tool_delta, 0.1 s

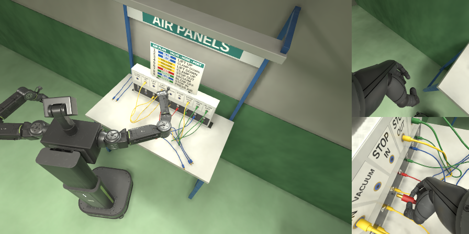R 33 1201 1016, -27 67 70, 68 64 -36, 2, tips 13 28 90, 15 49 91, 5 38 53, -8 35 48, -18 34 44. L -814 1166 909, 62 78 4, 57 -42 -71, 14, tips 14 -21 90, 14 -58 91, 5 -37 62, -8 -34 56, -18 -33 50. Base. Camera 2212, 8 81 58, 99 -10 0

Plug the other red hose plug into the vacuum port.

R526506520500501499498t504520487i504480485m500500500r500500500l500500500 L500500500500500500501t500501501i500499500m500500500r500500500l500500500 B500500500
